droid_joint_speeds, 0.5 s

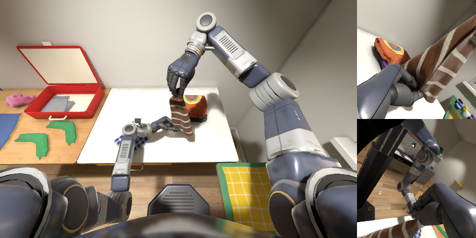R joints 10 89 -66 50 135 -115 -85, 435 -5 1124, -30 20 -93, -77 52 36, 0, tips 11 44 124, 21 45 124, 1 51 127, -12 47 122, -28 49 110. L joints 22 7 -19 81 85 -76 -7, 434 9 886, -34 -93 -17, -94 34 0, 0, tips 15 -41 125, 22 -50 126, 6 -48 126, -12 -47 122, -27 -49 110. Torso joints 579. Base. Head 0 54. Camera 107 0 1430, 58 0 -81, 0 -100 0

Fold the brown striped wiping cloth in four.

[0.11, -0.05, 0.02, 0.11, -0.01, 0.11, 0.09, 1.00, 0.000, 0.000, 0.000, 0.000, 0.000, 0.000, 0.000, 0.000, 0.000, 0.000, 0.000, 0.000, 0.000, 0.000, 0.000, 0.13, -0.13, 0.08, 0.34, -0.26, -0.12, 0.06, 1.00, 0.000, 0.000, 0.000, 0.000, 0.000, 0.000, 0.000, 0.000, 0.000, 0.000, 0.000, 0.000, 0.000, 0.000, 0.000, 0.000, 0.000, 0.000, 0.000, 0.00, 0.00]
